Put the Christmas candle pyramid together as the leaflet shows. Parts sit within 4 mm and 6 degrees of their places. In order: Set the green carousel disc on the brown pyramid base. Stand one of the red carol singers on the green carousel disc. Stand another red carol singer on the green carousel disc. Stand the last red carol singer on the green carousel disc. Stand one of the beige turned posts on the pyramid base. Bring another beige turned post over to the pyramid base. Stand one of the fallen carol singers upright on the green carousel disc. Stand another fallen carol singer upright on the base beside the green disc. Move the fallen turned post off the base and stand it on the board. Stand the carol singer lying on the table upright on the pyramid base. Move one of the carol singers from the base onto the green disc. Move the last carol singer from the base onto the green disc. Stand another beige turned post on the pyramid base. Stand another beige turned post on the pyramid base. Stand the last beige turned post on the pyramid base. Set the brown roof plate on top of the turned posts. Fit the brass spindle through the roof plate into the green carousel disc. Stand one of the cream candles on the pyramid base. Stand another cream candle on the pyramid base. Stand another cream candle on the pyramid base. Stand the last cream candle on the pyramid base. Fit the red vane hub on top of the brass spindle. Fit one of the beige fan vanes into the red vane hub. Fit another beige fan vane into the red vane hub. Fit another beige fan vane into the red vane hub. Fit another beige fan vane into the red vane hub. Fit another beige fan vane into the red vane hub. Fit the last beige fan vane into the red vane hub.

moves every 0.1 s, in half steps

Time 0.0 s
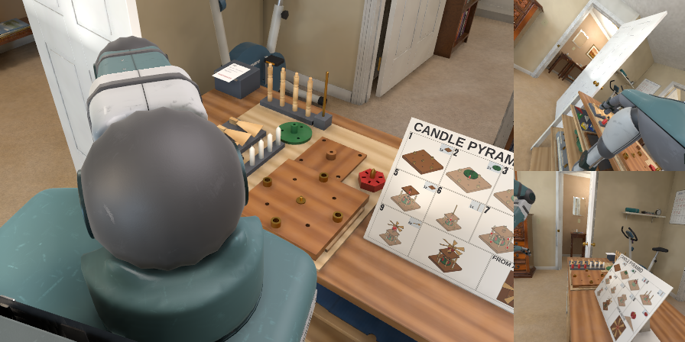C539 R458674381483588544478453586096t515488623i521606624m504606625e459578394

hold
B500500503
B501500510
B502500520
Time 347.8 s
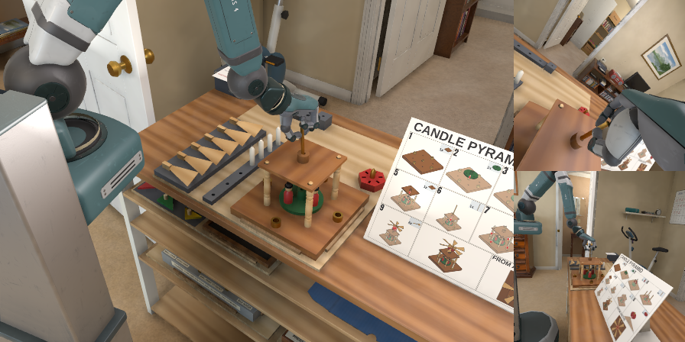C539 R527657470518598502584484552000t517534606i519552608m506545563e470526439

R501506499
R500506500
R500506500
hold
hold
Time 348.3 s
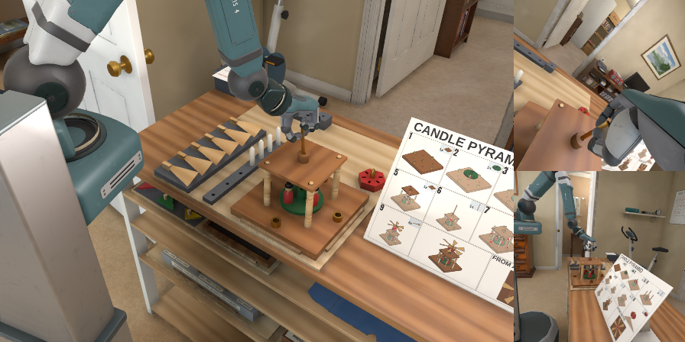C539 R527658470518598502584484552000t517534606i519552608m506545563e471527439

R499506499
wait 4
R500502500
R500500500
R500496500
R499494499
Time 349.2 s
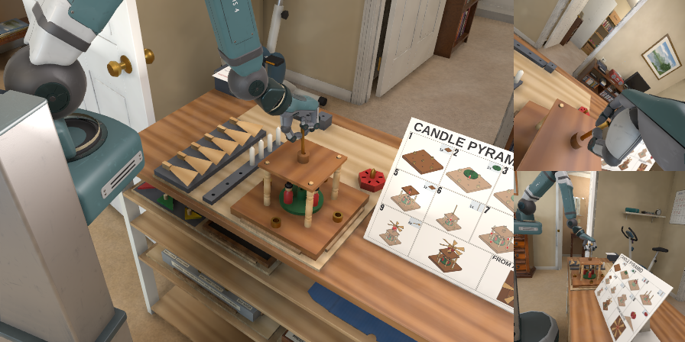C539 R527657470517598502584484552000t517534606i519552608m506545563e470526439

R500494500
hold
hold
hold
R496500499
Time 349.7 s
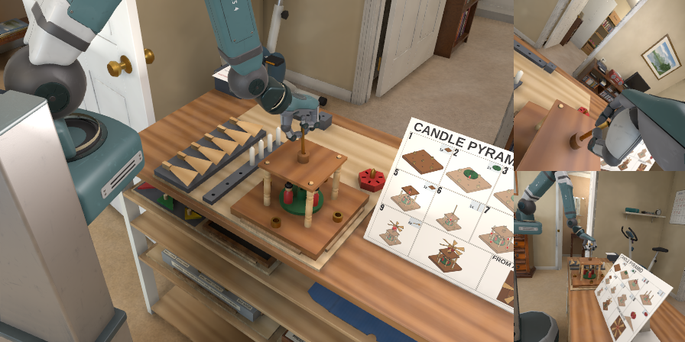C539 R527657470517598502584484552000t517534606i519552608m506545563e470526438

R492502500t499502498i501493495
R492506500
R497506500
R500506500
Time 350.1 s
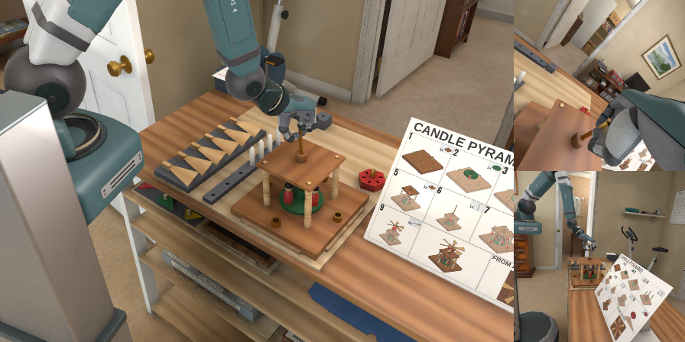C539 R525658470517598502584484552000t517534607i519552608m506545563e470526439

R500504500
R500504500
hold
hold
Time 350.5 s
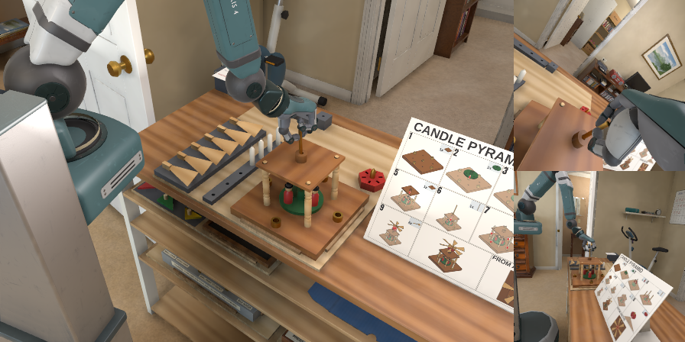C539 R525659471517598502584484552000t517534607i519552608m506545563e471527439

hold
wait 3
R500510500
R499520499
R500524500
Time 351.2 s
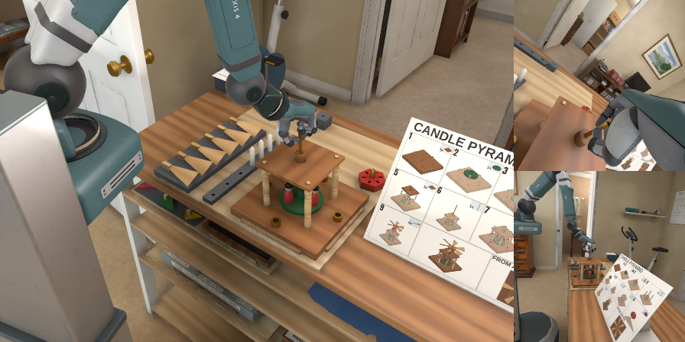C539 R525661470517598502584484552000t517534607i519552608m506545563e472528440

R500520500
R500512500
R499506499
hold
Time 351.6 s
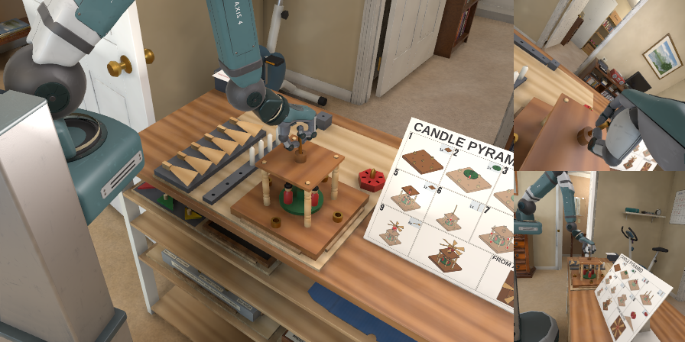C539 R525664470517598502584484552000t517534607i519552608m506545563e474531441

hold
hold
R500500500
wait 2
Rt500501499i501496497
Rt501500500i500499500
Rt500498500i500502500
Rt500495501i500504500
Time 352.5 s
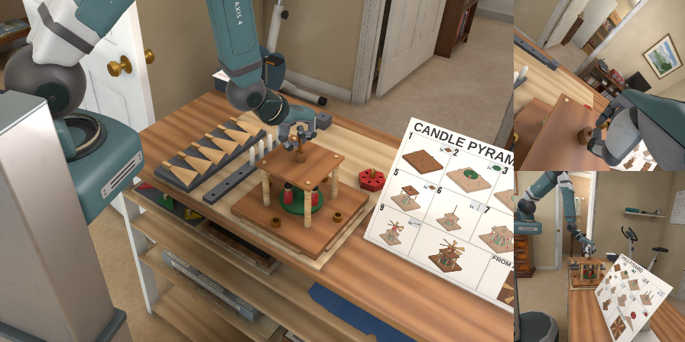C539 R525664470517598502584484552001t518533607i519553608m506545563e474531441

R500502500t499491500i499514499m500500502
Rt499492501i498513499m500500505
Rt500499499i499508499m500500506
Rt500503499i499502500m500500506
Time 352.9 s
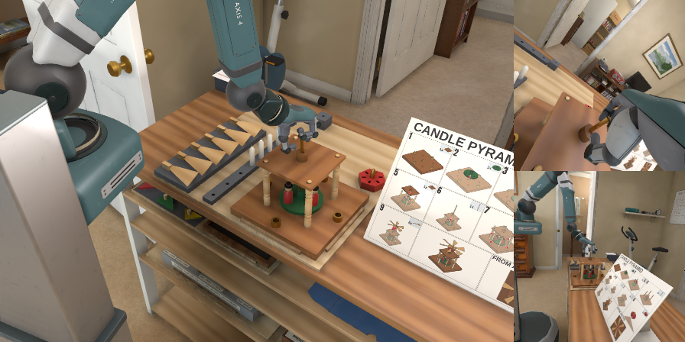C539 R525664471517598502584484552014t517526607i518566607m506545568e475531441

Rm500500505
Rm500499505
Rm500500502
Rm500500502
Rm500500501
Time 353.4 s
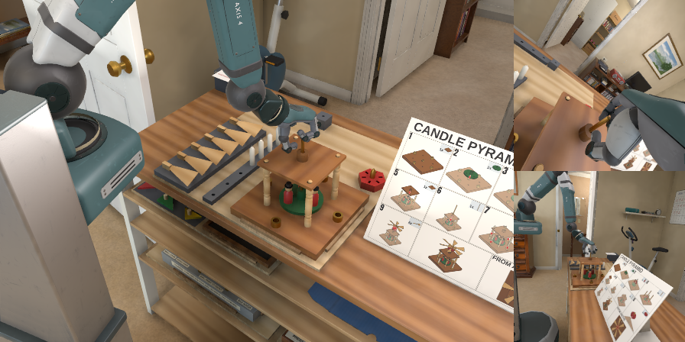C539 R525664470517598502584484552011t517529606i517566608m506544573e475531441

R501500501
R504498504
R507498507
R509498508
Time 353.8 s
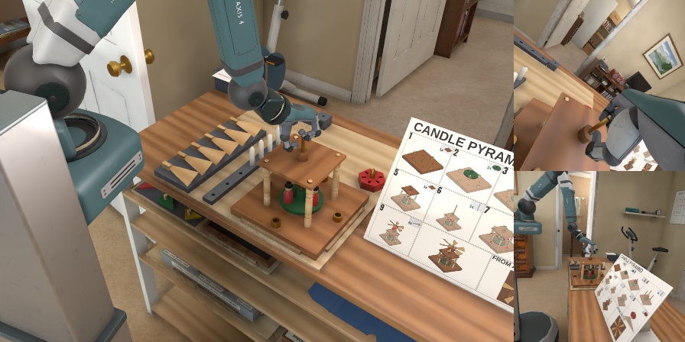C539 R526664471517598502584484552011t517529606i517566608m506544574e475531441

hold
R503500503
hold
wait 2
Rt501505500i501495500
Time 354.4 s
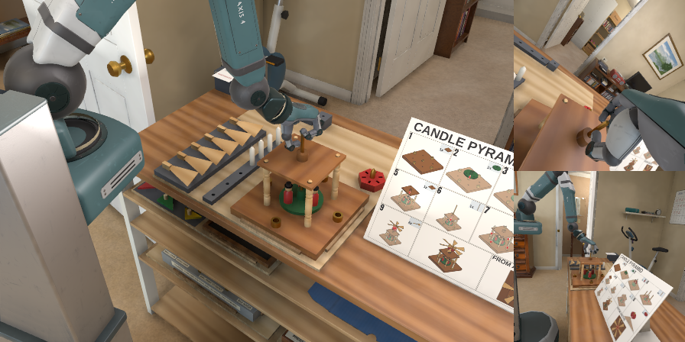C539 R527664472517598502584484552011t517529606i517566608m506544574e475531441

hold
Ri501495500
Ri500495500
Ri500495500
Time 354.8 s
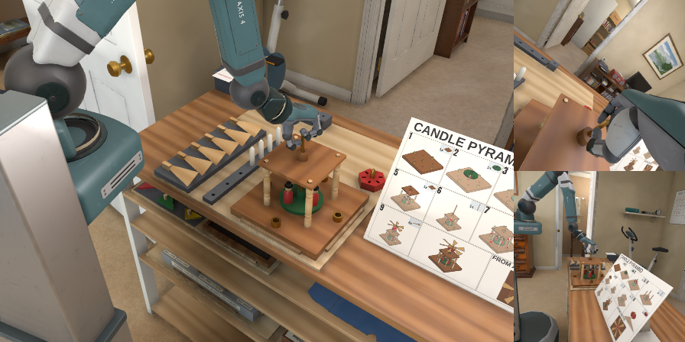C539 R527664472517598502584484552003t518533606i518560608m506544574e475531441

Rt500497500i501495500
Rt500496500i501495500
Ri501495500
Rt499500500i500499500
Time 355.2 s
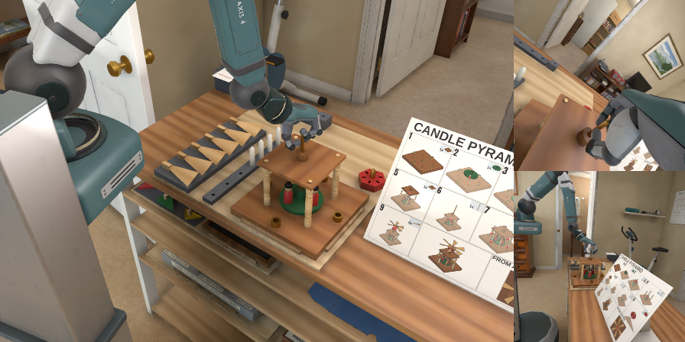C539 R527664472517598502584484552003t518530606i519554608m506544574e475531441

Rt500504499i500499498m500500499
Rt500504500i500498500m500500501
Rt500505500
Rt500501500i500499500m500499500
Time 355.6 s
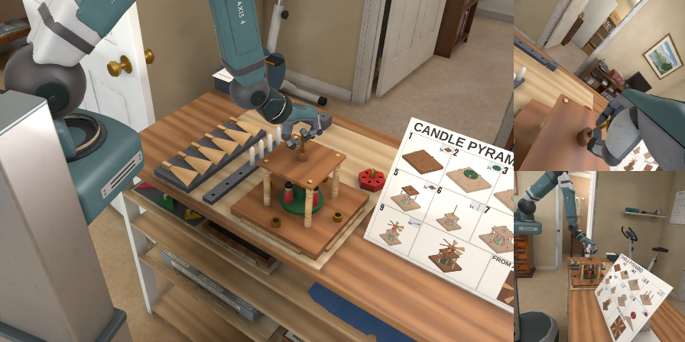C539 R527664472517598502584484552000t517534607i519553608m506544575e475531441

R500500500t500502498i500497497m500500497
hold
Rt501504498i501495498m500500497
Rm500500497
Rt500503499m500500497
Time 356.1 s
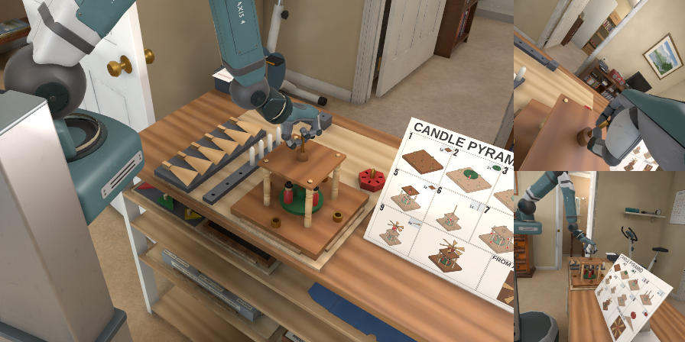C539 R527664472517598502584484552000t518534606i519553608m507544571e475531441

Ri501496498m500500497
R501500499
Rm500500497
R501500496
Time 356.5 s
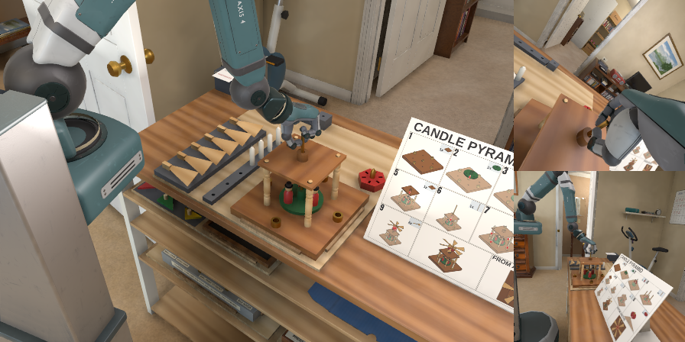C539 R527663472517598502584484552000t518534607i520553608m507544568e475531441

R501500496
R503500494m500500498
R503500494
R503500494
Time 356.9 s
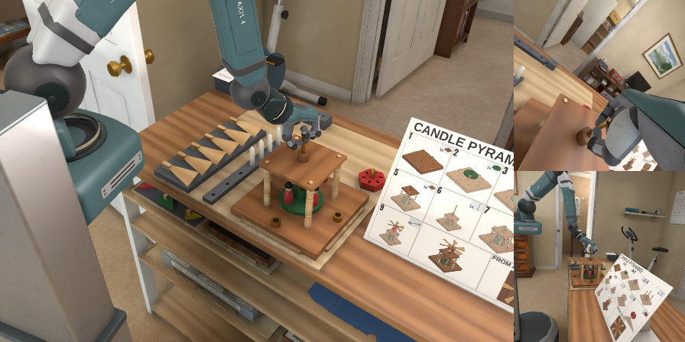C539 R528663471517598502584484552000t518534607i520553608m507544565e475531441

R504500496500502500500
R503500497
hold
hold
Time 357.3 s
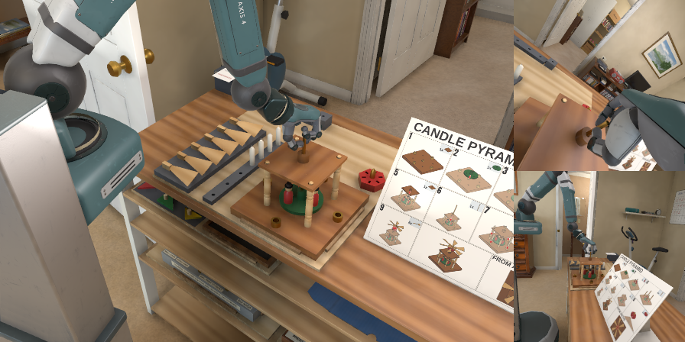C539 R528663470517598502584484551000t518534607i520553608m507544565e475531441

hold
hold
hold
R501502499
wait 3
Rt500502499i500498499
Rt500500501i500499500
Rt500498500i500502500
Rt500495500i500504500
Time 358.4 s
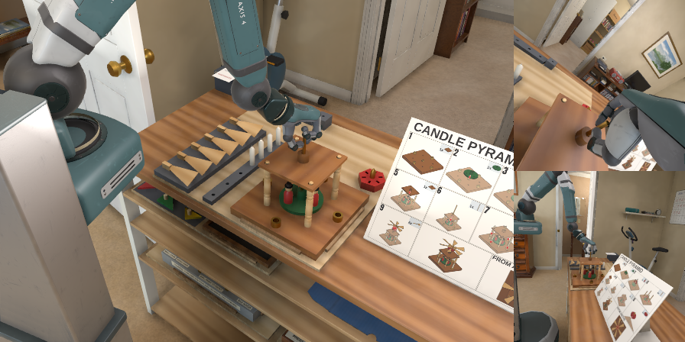C539 R528663470517598502584484551000t518533607i519553608m507544565e475531441

Rt499491499i499513499m500500502
Ri498512499m500499506
Rt500499500i499508500m500500506
Ri499502500m500500506
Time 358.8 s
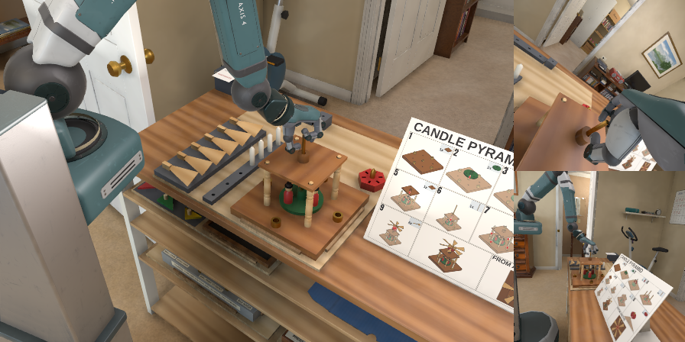C539 R528664470517598502584484551014t517525606i518565608m507543570e475531441

Rt500503500m500500504
hold
Rm500500502
hold
hold
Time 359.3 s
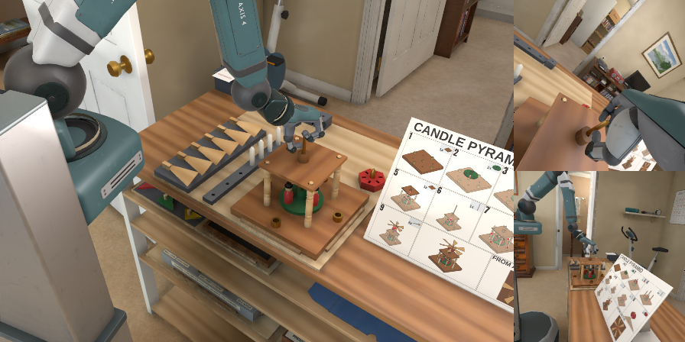C539 R528664470517598502584484551011t517529606i518566608m507544574e475531441

R500482500
R500464500
R500452500
R500456500
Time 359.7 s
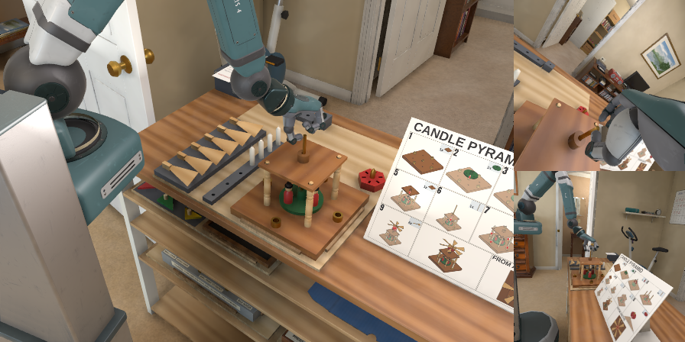C539 R528656470518598502584484551011t517529606i518566608m507544574e471527439

R500472500
hold
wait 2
Rt500500501i499501502
Rt501494508i498509511
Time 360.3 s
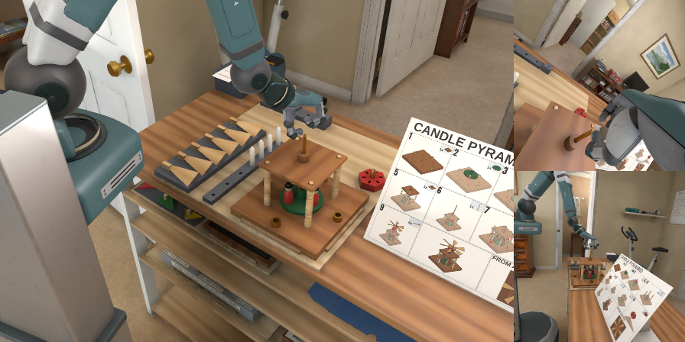C539 R528654470517598502584484551012t517528607i517566609m507544574e469524437

Rt501481517i497524517
Rt499468516i498532513
Rt498468508i500526505
Rt499478501
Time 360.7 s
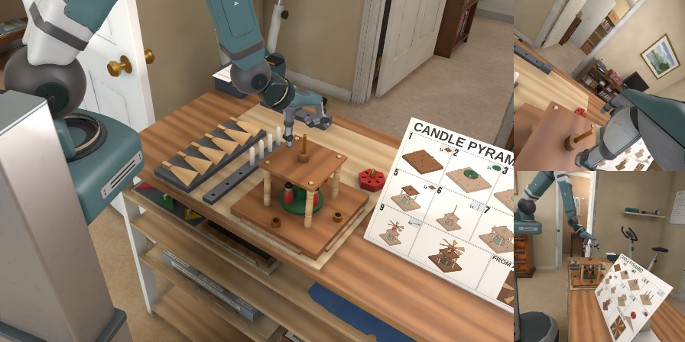C539 R528654470517598502584484551061t517496624i515600625m507544574e469524437

Rt499490499i501508499
Rt499495499
hold
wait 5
R493506510499498501500t500515502i500485502
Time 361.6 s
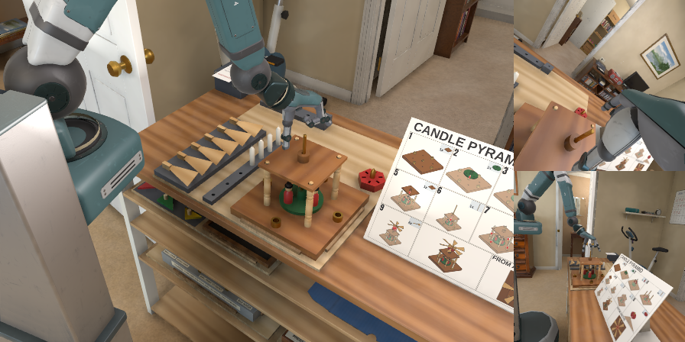C539 R528654470517598502584484551072t516488623i515606624m507544574e469524437

R488512524499494504500t500517502i500483502
R480520550497490509500t500515501i500485501
R477528574496486513500t500510500i500489500
R480534591493484516500t500510500i500489500
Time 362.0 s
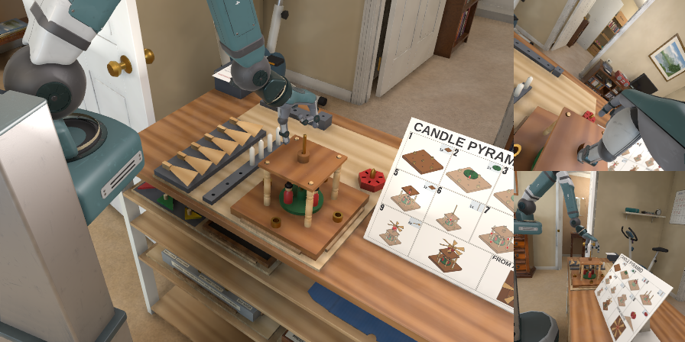C539 R524658479512599501581490557045t516506625i515587626m507544574e469527442

R485536601492482517500t500512500i500488500
R487534604492484517500t500510500i500488500
R489534605491484516500t500509500i500488500
R489536605491486516500t500509500i500494500
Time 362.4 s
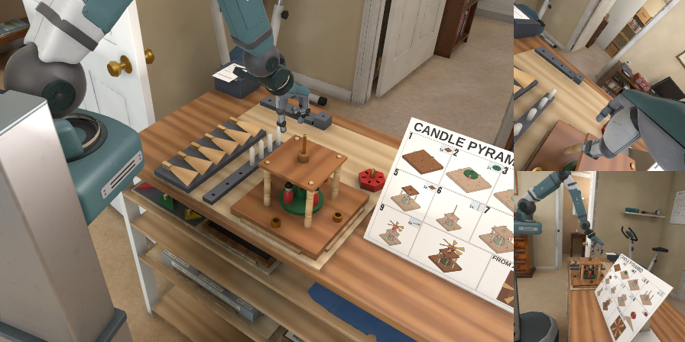C539 R522666499500600495575504567025t516518625i515572626m507544574e470534454

R489538605491488516500t500509500i500494500
R490540604491488516500t500502499i500495499
R492542602489488514500t500505498i501489498m500500498
R492548599489490514500t500503499i500498499m499500500
